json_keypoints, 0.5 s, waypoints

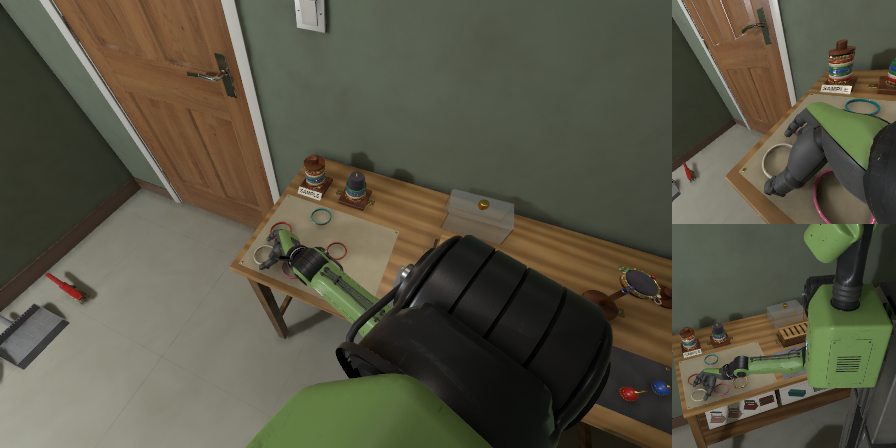R 537 -227 27, 55 46 -70, 64 -77 0, 52, tips 15 1 125, 15 92 126, 7 44 74, -10 40 66. Base. Head -46 54. Camera 102 -53 735, 41 -43 -80, -72 -69 0
{"arm": {"points": [470.3, -281.6, 110.3, 513.8, -199.3, 26.6, 559.4, -254.5, 26.6], "thumb": [15.4, 1.2, 124.7], "index": [15.3, 92.2, 125.6], "middle": [6.6, 43.5, 73.9], "ring": [-9.6, 40.5, 65.7]}, "base": [0.0, 0.0, 0.000], "head": [-0.809, 0.934]}

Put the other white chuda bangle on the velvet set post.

{"arm": {"points": [471.6, -280.7, 95.4, 516.1, -200.1, 11.4, 559.0, -251.6, 11.5], "thumb": [15.3, 3.7, 124.8], "index": [15.3, 88.9, 125.6], "middle": [6.6, 43.5, 71.4], "ring": [-9.6, 40.5, 63.2]}, "head": [-0.807, 0.934]}
